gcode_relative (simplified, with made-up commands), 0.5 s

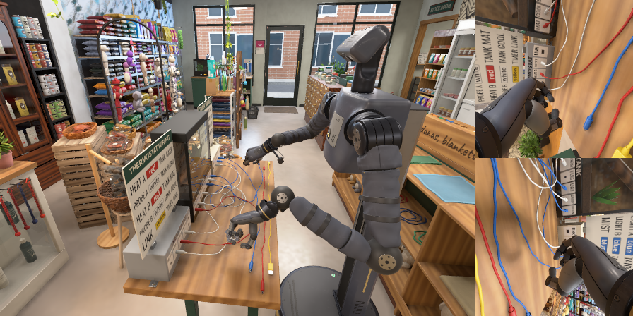R 449 -295 946, 27 -56 -79, 88 47 -3, 7, tips 18 31 106, 18 63 108, 7 43 74, -10 41 66, -21 39 60. L 455 326 945, 23 58 -78, -92 39 1, 7, tips 18 -31 106, 18 -63 108, 7 -44 74, -10 -40 66, -22 -39 59. Base. Camera 388 901 1526, 10 -91 -41, -99 -11 0

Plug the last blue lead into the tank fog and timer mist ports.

T1 G91 G1 X-33.2 Y-102.8 Z-21.5 A0.8 B-1.5 C-15.3 S7.2
T2 G91 G1 X-34.4 Y7.3 Z-20.8 A-0.2 B-0.7 C17.0 S7.4
